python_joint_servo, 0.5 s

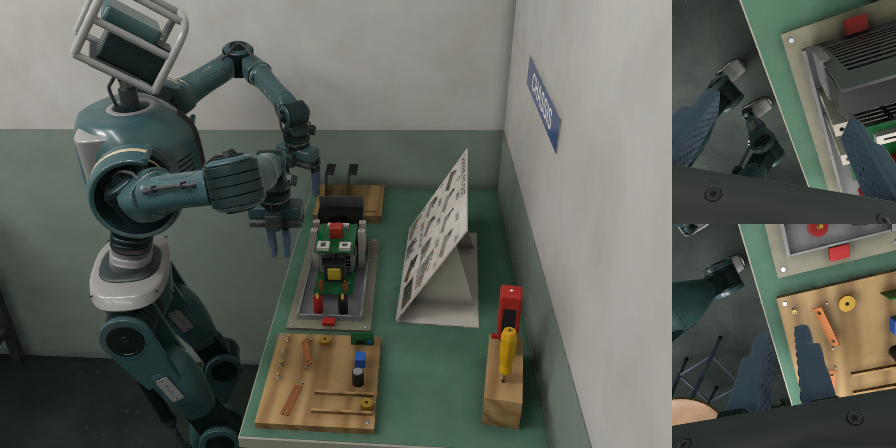R joints 122 45 -122 135 -80 69 6, 312 -161 210, 1 0 -100, 97 -24 1, 18. L joints 104 52 -113 121 -88 76 -67, 384 200 173, 0 0 -100, 71 -70 1, 94. Torso joints 451. Base. Camera 308 -1383 995, 9 85 -51, 99 -13 -4
right.servo_j([2.126, 0.792, -2.134, 2.362, -1.404, 1.199, 0.098])
right.gripper.move(0.018)
left.servo_j([1.822, 0.904, -1.967, 2.109, -1.540, 1.318, -1.174])
left.gripper.move(0.094)
torso.move(0.451)
base.move(0.000, 0.000, 0.000)

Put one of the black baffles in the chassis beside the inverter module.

right.servo_j([2.129, 0.792, -2.132, 2.362, -1.400, 1.202, 0.097])
left.servo_j([1.839, 1.046, -2.012, 1.987, -1.543, 1.336, -0.829])
torso.move(0.450)
